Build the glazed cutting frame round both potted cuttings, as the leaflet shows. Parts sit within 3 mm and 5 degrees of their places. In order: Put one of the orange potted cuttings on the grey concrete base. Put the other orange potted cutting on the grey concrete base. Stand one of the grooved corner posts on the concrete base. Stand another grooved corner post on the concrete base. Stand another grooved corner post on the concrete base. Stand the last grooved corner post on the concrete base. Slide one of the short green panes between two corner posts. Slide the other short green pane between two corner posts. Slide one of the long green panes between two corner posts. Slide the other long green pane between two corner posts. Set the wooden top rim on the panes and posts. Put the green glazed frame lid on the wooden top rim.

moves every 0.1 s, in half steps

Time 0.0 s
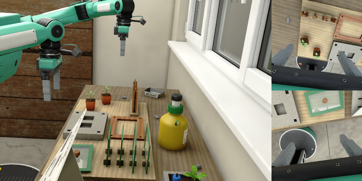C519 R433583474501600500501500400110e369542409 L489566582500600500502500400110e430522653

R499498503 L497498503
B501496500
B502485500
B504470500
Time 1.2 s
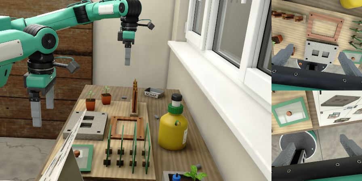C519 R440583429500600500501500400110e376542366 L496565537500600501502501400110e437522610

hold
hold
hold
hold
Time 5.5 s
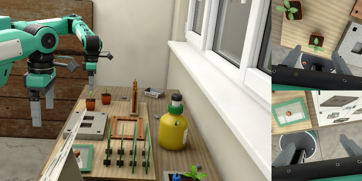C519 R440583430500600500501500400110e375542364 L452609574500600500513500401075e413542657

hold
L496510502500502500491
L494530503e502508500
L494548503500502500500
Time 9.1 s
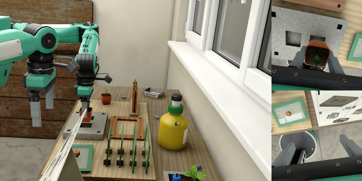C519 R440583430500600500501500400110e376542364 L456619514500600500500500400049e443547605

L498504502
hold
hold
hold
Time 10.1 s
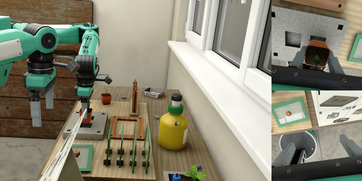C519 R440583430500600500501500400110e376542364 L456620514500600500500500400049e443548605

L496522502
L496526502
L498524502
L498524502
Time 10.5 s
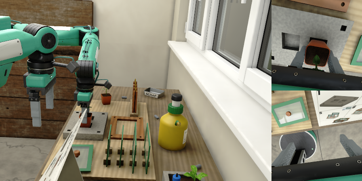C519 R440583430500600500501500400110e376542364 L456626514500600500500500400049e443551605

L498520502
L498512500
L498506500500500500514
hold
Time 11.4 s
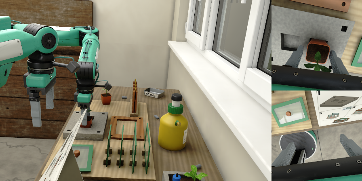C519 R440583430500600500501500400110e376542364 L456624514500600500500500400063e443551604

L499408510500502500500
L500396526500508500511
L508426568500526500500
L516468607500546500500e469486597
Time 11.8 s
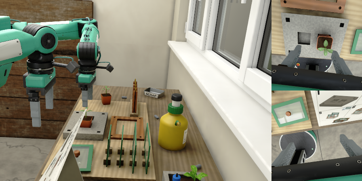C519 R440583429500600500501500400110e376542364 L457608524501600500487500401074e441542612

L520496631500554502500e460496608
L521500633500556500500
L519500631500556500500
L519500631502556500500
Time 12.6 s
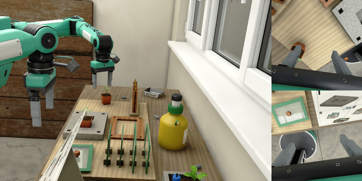C519 R440583430500600500501500400110e375542364 L466608578500600500420500441074e417545654

L516500605502544500500e448502549
L514500585500538500500
L510498561500528500500
L506500544502518500500
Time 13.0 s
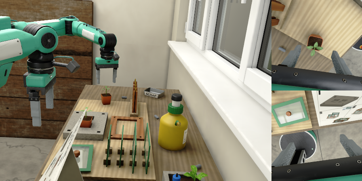C519 R440583430500600500501500400110e375542364 L469608595500600500408500462074e407545663

L502500522502510500500
hold
L498498500
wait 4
L498498498
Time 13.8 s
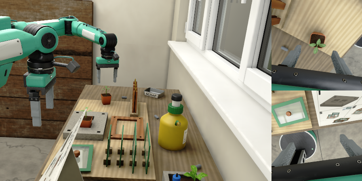C519 R440583430500600500501500400110e375542364 L469608597500600501406500465074e406546664

hold
hold
hold
L496520500500500500491
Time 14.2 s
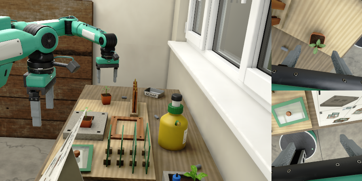C519 R440583430500600500501500400110e375542364 L469609596500600501406500465074e406546664

L494542501
L494558503
L496560500
L498560500e508522495
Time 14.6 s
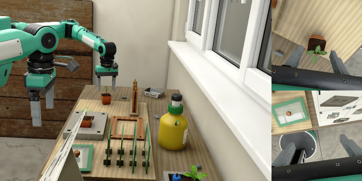C519 R440583430500600500501500400110e375542364 L469621596499600501406500465065e407550664

L498556500e508518495
L498548500e506518495
L498538500e506516495
L498522500e506508495
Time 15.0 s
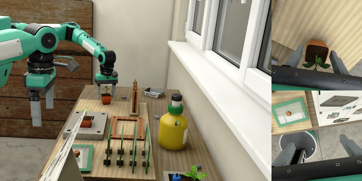C519 R440583430500600500501500400110e375542364 L469631596499600501406500465065e408554663

L498510500
hold
L498500502
L498498502500500498482
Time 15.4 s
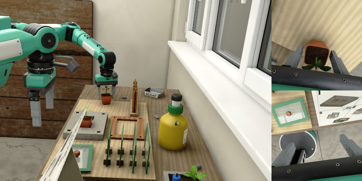C519 R440583430500600500501500400110e375542364 L469632597500600501406500465065e408554663

hold
L498498500
hold
L498494498
L497472494
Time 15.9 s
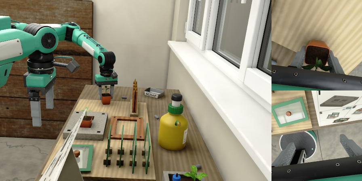C519 R440583430500600500501500400110e375542364 L468631596500600501406500465050e408554663

L494450484500502500500
L487452451500508500500
L480466418500514500500e543488464
L478476398500516500500e554488451
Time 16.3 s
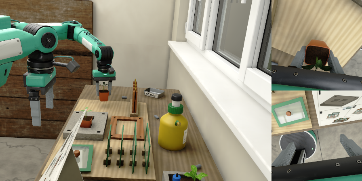C519 R440583430500600500501500400110e375541364 L466622584500600501404501471050e412551660

L478482396500518500500e557492444
L476484396500518500500e558496436
L476482396498516500500e556492434
L476484396498516500500e555494428
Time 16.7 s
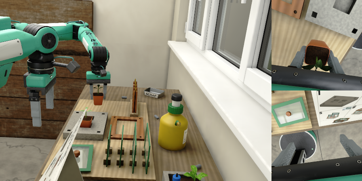C519 R440583430500600500501500400110e376542364 L462619562500600500401500483050e423549647

L478482398500516500500e553492425
L476484398500516500500e551498421
L477484402500516500500e545496421
L480490414498514500500e537496428
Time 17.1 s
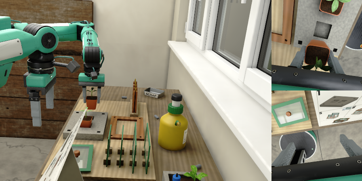C519 R440583430500600500501500400110e376542364 L457616540500600501400500495050e434548631

L483504431498512500500
L490514459
L494524484
L498514498500500500500
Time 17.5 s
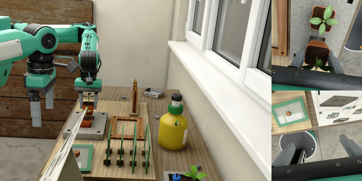C519 R440583430500600500501500400110e376542364 L456620532500600500400500499050e438550622

hold
hold
L498498502
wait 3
L498498504
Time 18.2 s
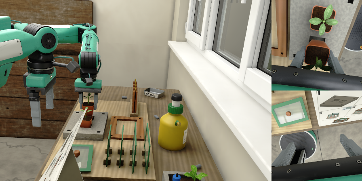C519 R440583430500600500501500400110e375542364 L456620532500600500400500499050e438550622

hold
hold
hold
L498510502
L498522502500502500500
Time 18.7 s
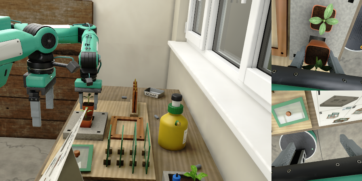C519 R440583430500600500501500400110e375542364 L456621532500600500400500499050e438550622

L498528502
L500524502
L498522502
L498520502
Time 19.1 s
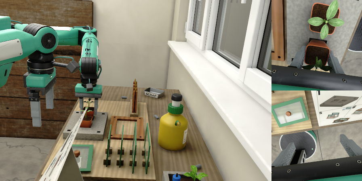C519 R440583430500600500501500400110e375542364 L456626533500600501400500500050e438554622

L498514502
L498506502500500500514
hold
hold
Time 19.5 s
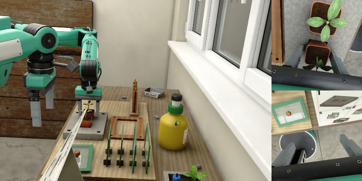C519 R440583430500600500501500400110e375542364 L456629533500600501400500500064e438555622

hold
L498494500
L498470500
L498440502
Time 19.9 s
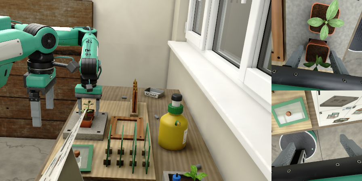C519 R440583430500600500501500400110e375542364 L456625532500600501400500500064e438554622

L501410506e497450506
L507398513500500498476e491440515
L532418539
L556448565
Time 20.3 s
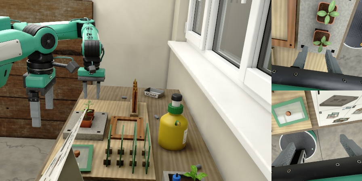C519 R440583429501600500501500400110e375542364 L460607538501600501400501500040e436544626

L574468581
L576474585
L574476585
L574476583500498500500e483490528
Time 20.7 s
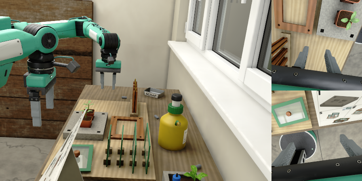C519 R440583430500600500501500400110e375542364 L477602555500600500400500500040e431543635

L574476583
L576478583
L576484585
L574492585
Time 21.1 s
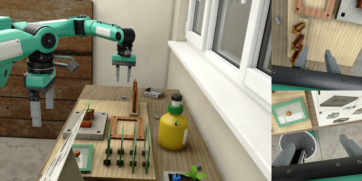C519 R440583430500600500501500400110e375542364 L493598573499600500400499499040e428542639

L568496580
L561498569e502498496
L547500552
L534502537
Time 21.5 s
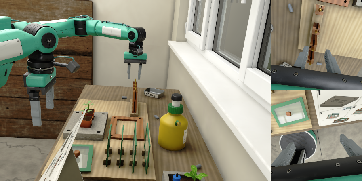C519 R440583430500600500501500400110e375542364 L505598586499600500400499499040e429542639

L516504521
hold
hold
hold
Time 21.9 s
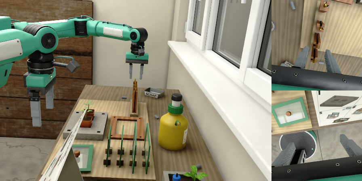C519 R440583430500600500501500400110e375542364 L507599588500600501400500499040e429543639

hold
hold
L498498498
hold
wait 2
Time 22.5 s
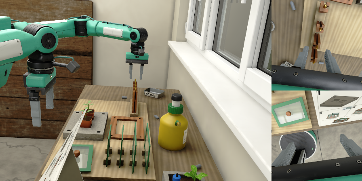C519 R440583430500600500501500400110e375542364 L507598587500600501400500499040e429543639

L496518502500500500493
L496538502
L498550502
L498550502
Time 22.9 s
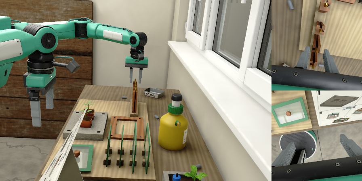C519 R440583430500600500501500400110e375542364 L506605588500600501400500499033e429546639

L498544500
L498534500
L498520500
L498510502
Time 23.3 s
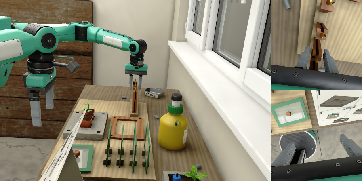C519 R440583430500600500501500400110e375542364 L507613587500600501400500499033e429550639

L496504502
hold
hold
L498498500500500500467
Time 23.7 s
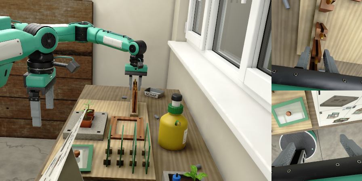C519 R440583430500600500501500400110e375542364 L506614588500600501400500499033e429550639

hold
hold
L498498502
L498492502
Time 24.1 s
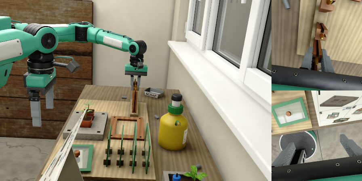C519 R440583430500600500501500400110e375542364 L506614588500600501400500499019e429550639

L498468502e502480496
L494440499
L470424483
L443428467
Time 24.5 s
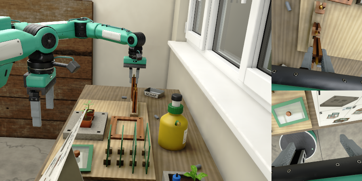C519 R440583430500600500501500400110e375542364 L503602585500600501400500499019e428545640

L421452453
L406482443e486486517
L400502439e489492513
L400504437e493496509
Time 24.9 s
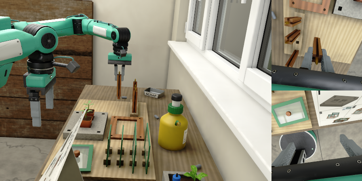C519 R440583430500600500501500400110e375542364 L484598573500600501400501499019e425541644

L400504439e498498502
L400502439
L400504439
L400504437
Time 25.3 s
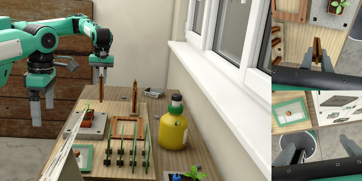C519 R440583430500600500501500400110e375542364 L463599560501600501400501499019e425540644

L400504437e514494481
L404504439
L415508448
L430516456
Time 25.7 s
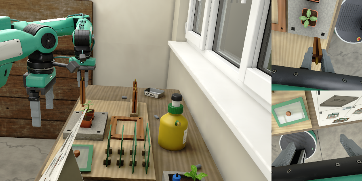C519 R440583430500600500501500400110e375542364 L445600548501600501400501499019e428539639

L455522474
L479526490
L492518499
hold
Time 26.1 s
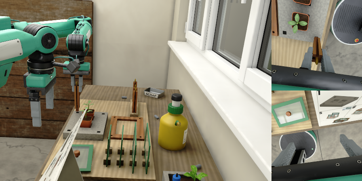C519 R440583430500600500501500400110e376542364 L441605545500600500400500499019e430542637

hold
hold
L500500502
L500502504
L498504504
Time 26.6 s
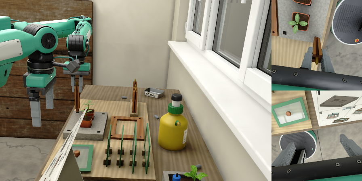C519 R440583430500600500501500400110e375542364 L441605545500600501400500499019e430542637

L498508504
L498510502
L498510502
L498508500
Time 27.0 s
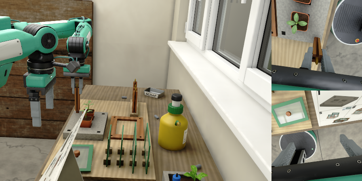C519 R440583430500600500501500400110e375542364 L441607545500600501400500499019e430543637

L498510500
L498510502
L498510502
L496510502
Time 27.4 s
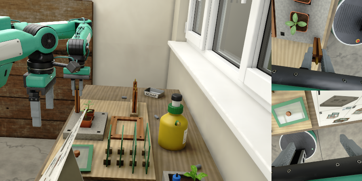C519 R440583430500600500501500400110e375542364 L441610545500600501400500499019e430545637

L496508502
L498502502
hold
hold
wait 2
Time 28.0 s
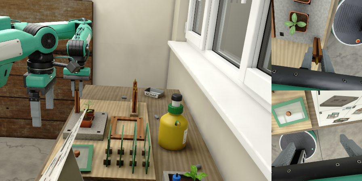C519 R440583430500600500501500400110e375542364 L441611545500600500400500499019e430545637

L498500502
hold
hold
L498500502500500498517
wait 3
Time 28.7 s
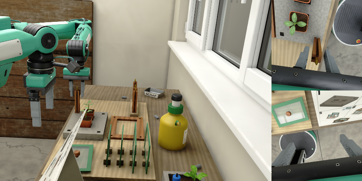C519 R440583430500600500501500400110e375542364 L441611545501600500400501499036e430545637

L498492502e500490498
L498468502
L501442506
L511424515
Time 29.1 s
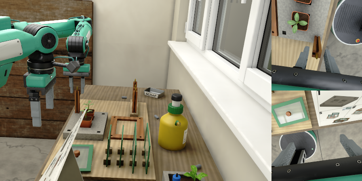C519 R440583430500600500501500400110e375542364 L441605546501600501400501499036e430541637

L531428527500500502504
L555456547
L572488563e475502537
L581502571e475506537
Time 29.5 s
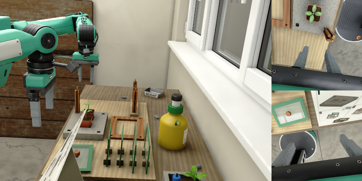C519 R440583430500600500501500400110e375542364 L452595554500600501400500499040e425538643

L581502571500500498500e479508530
L579502569e484510522
L579502569e488510517
L581502569e493510511
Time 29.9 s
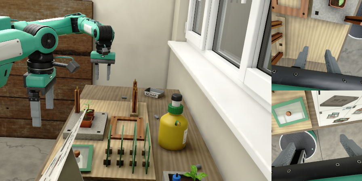C519 R440583430500600500501500400110e375542364 L469596569500600500400500499040e421540649

L581502569e497510506
L579504569e502510500
L579502569e506510495
L581502569e507506491
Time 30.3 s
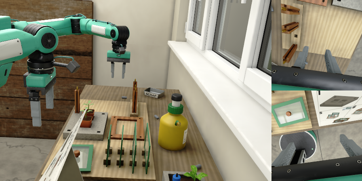C519 R440583430500600500501500400110e375541364 L486597584500600500400500499040e421542650

L579502565e513504485
L572500559e516502480
L563500552
L548504542
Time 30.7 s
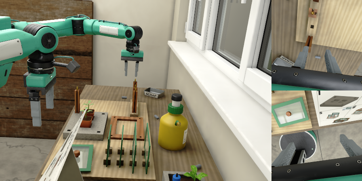C519 R440583430500600500501500400110e375542364 L502598597499600500400499499040e423542646

L533506527
hold
L502500504
hold
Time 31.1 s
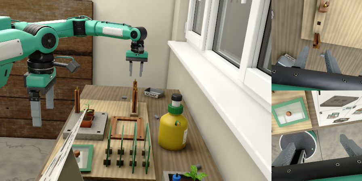C519 R440583430500600500501500400110e375542364 L507599600500600501400500499040e425543645

hold
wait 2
L498496498
hold
hold
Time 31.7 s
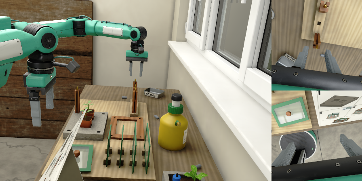C519 R440583430500600500501500400110e375542364 L507598600500600501400500499040e425543645

hold
L498518500500500500493
L498540500
L498552502
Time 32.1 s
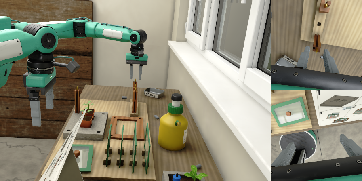C519 R440583430500600500501500400110e375542364 L507604600500600501400500499033e425545645

L498552502
L498544500
L496534500e504510496
L498520500
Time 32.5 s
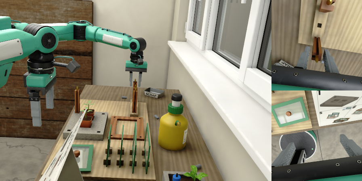C519 R440583430500600500501500400110e375542364 L506613600500600501400500499033e425549645

L498510500500500500467
hold
hold
hold
L498494502
